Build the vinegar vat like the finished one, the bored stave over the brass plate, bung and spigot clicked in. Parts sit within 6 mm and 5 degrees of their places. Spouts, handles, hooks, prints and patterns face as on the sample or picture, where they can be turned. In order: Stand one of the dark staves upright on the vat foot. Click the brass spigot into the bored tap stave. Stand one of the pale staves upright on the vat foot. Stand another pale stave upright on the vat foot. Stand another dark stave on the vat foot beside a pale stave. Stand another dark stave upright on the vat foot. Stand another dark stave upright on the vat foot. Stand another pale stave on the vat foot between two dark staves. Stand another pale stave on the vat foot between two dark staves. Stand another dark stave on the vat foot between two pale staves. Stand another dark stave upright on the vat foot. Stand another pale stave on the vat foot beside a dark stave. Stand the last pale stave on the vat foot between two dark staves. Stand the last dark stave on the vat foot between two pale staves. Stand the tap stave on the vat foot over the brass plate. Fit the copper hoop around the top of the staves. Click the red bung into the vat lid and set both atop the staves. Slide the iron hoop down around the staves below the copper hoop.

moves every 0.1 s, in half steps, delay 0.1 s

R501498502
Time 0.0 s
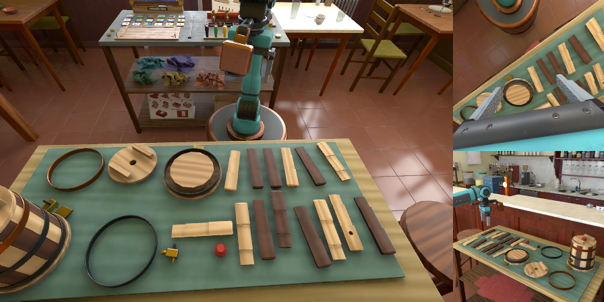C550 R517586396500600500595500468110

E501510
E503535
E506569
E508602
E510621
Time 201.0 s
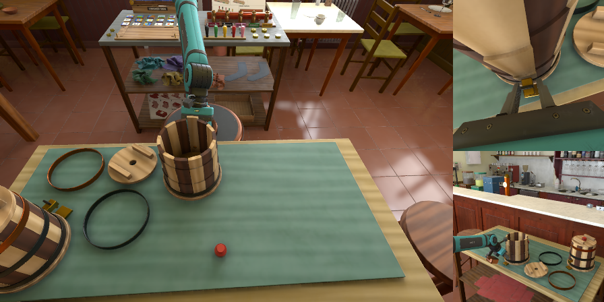C550 R476648385495581441400500508033

R504464550
R490454559502504500500
R466448555506508498500
R433450535510514497500
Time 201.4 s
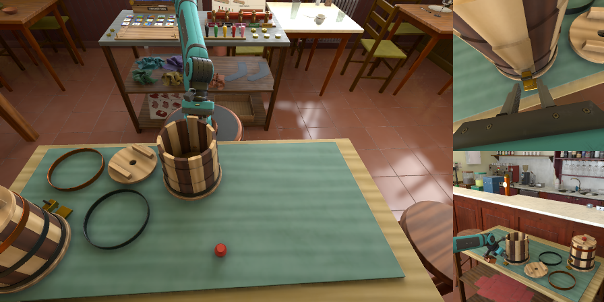C550 R477644390495581441400500508033

R400456509514520495500
R379466483517526494487
R366476461521530493500
R359486444523534492500
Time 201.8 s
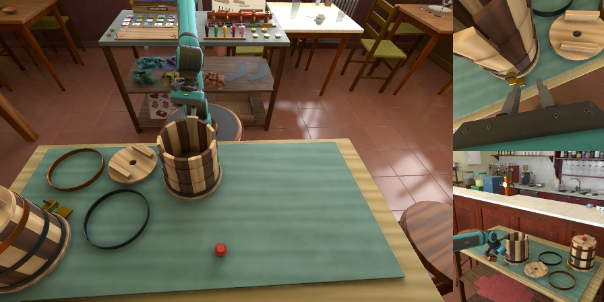C550 R465637394493584446401502516029

R356492436525536491500
R356498429526536489500
R360502423528538488500
R363506419529538486500
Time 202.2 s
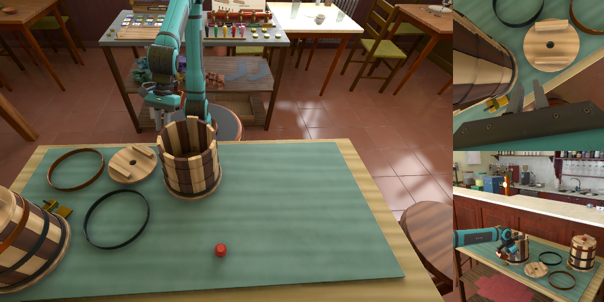C550 R444635385489591459406503533020

R365510417531538485500
R367512414530536484500
R370514413528536485500
R370516412527534486500
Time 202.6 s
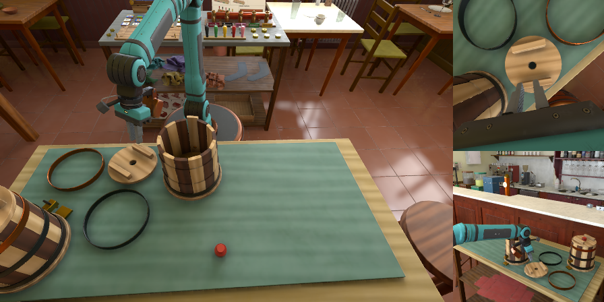C550 R424636373490597476414504551020

R373520414524532486500
R373522412523530488500
R376528412520526489500
R381532415516524491500
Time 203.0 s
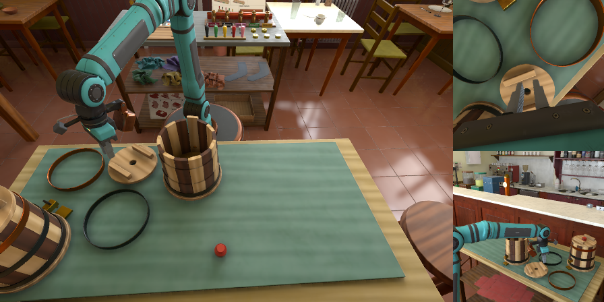C550 R405639359495599490424503566020

R394538424513520493500
R417540442509514494500
R450544463506508497500
R475540483
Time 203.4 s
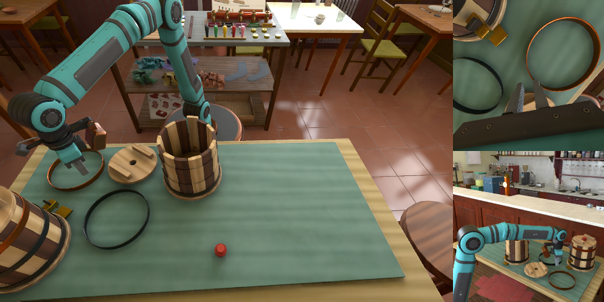C550 R388645347499600499432500574020

R493532493
R499520499
hold
R501504501
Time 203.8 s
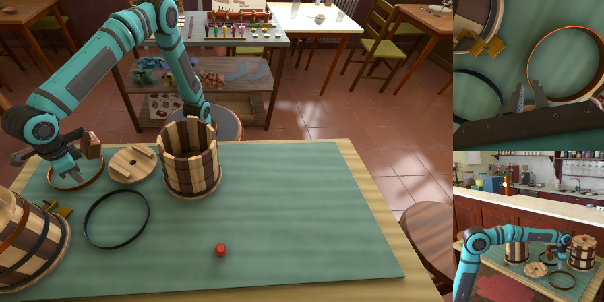C550 R385650345500600500434500575020

hold
hold
hold
R501512501
R503526503
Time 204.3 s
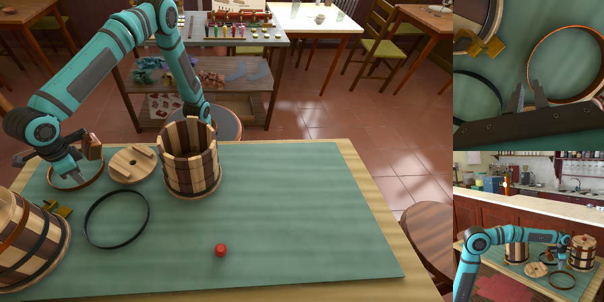C550 R385651345500600500434500575020

R503540503
R503542503
R501538501
R500532503
